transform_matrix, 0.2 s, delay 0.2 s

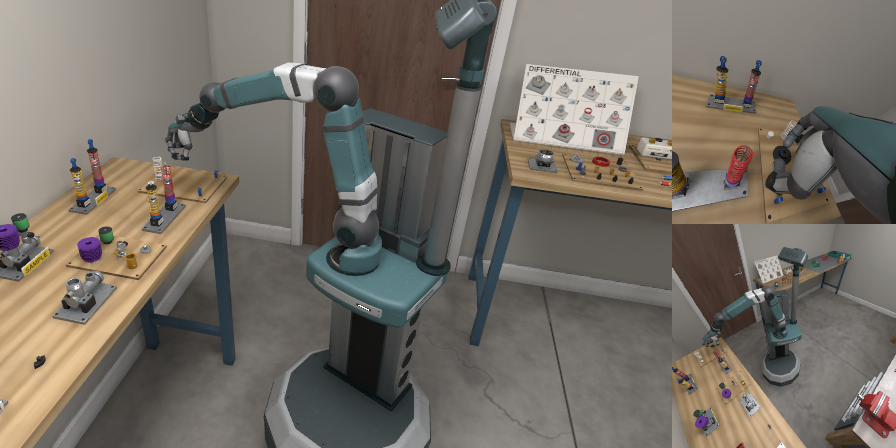R 180 -538 138, 25 -5 -97, -16 -99 1, 13, tips 18 27 107, 17 65 108, 6 45 63. Base. Camera 968 582 790, -68 -49 -54, -61 79 6
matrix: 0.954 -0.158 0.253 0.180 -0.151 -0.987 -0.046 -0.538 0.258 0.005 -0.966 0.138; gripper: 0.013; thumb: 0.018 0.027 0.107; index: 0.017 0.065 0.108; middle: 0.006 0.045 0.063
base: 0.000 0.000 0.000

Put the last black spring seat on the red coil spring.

matrix: 0.964 -0.074 0.256 0.226 -0.072 -0.997 -0.018 -0.525 0.256 -0.001 -0.967 0.161; gripper: 0.000; thumb: 0.018 0.033 0.104; index: 0.019 0.058 0.105
